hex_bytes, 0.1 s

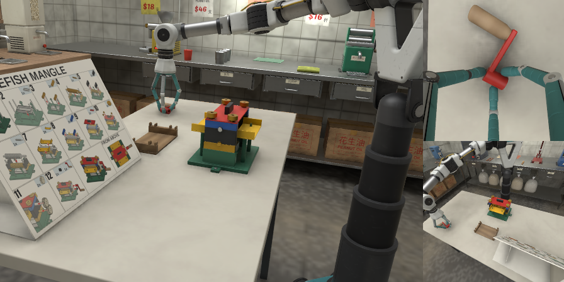R -163 396 1457, 1 100 0, 84 0 -54, 28, tips 0 -21 199, 18 10 199, -18 10 199. Base. Camera 413, 2 34 94, 100 -6 0

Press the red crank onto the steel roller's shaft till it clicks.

800800800800800800E438008487F57A27CB7E982B7E47E9800800800
